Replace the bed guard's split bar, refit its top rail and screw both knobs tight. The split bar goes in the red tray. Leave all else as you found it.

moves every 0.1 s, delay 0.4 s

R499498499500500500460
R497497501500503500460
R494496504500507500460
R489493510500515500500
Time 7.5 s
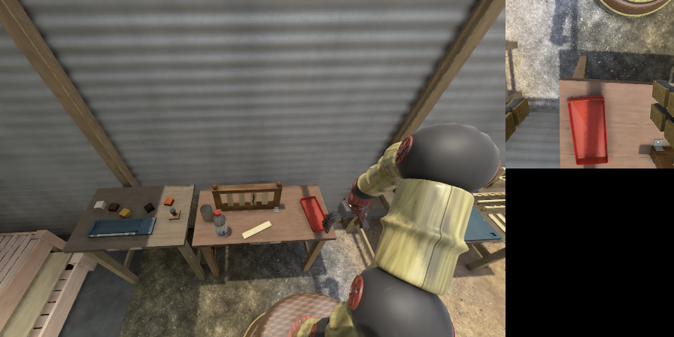C547 R592710354500600499401500485132e566555301

R482490517501525500500
R475486525501535500460
R469483531500543501460
R466481534500547501460
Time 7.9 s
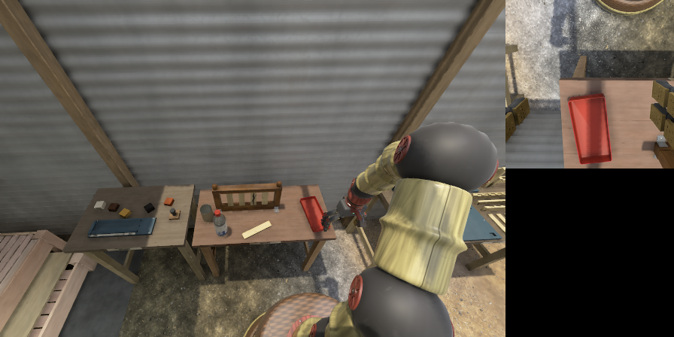C547 R591710356500600499400500492130e566555301

R465481535501549501460
R465482535501550501460
R465483534501550501462
R465484536501550501500
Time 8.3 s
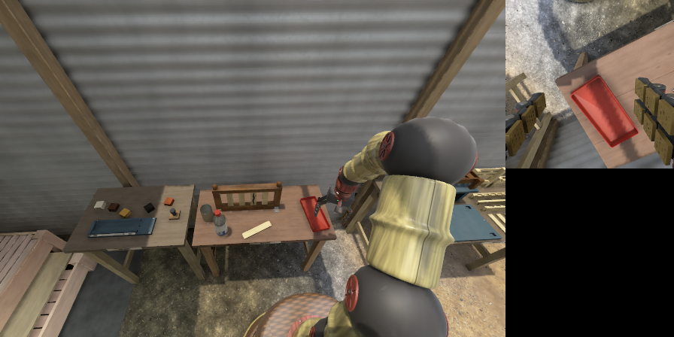C547 R580704367500600499410500544098e560554304

R464487536500550501500
R464490536500550501500
R465491536501550501500
R465493536501551501500
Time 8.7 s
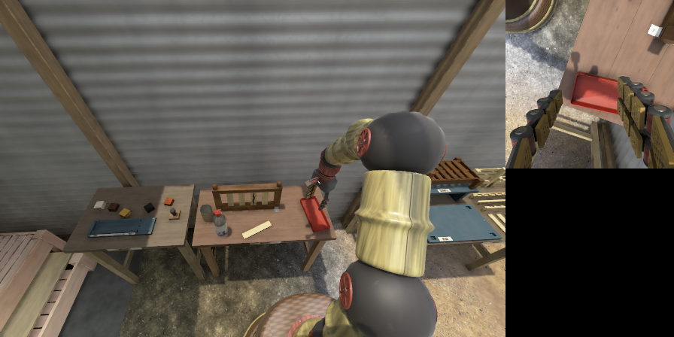C547 R566697382500600500462500592061e553554308

R464494536501551501500
R465497534501548501500
R468497533501544501500
R474498527501538501500
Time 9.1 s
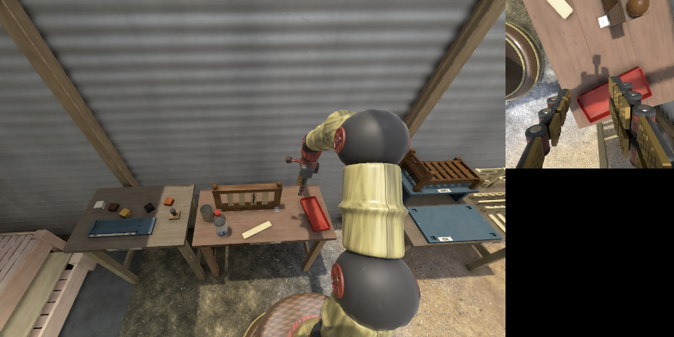C547 R552694397501600500533500595046e547558315

R479498522501531501500
R485498514501522501500
R491498509501514501500
R496498504501507500500
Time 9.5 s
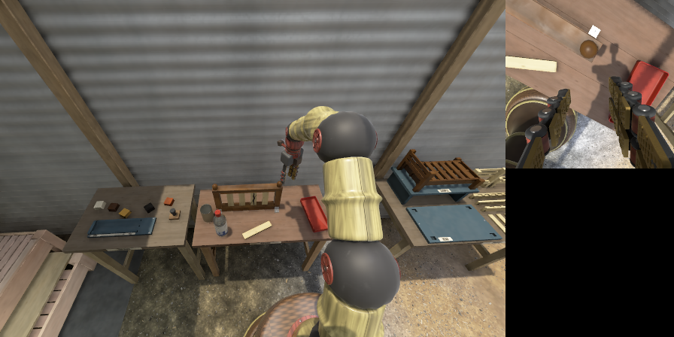C547 R538693412500600499584500554046e541564323

hold
hold
hold
hold
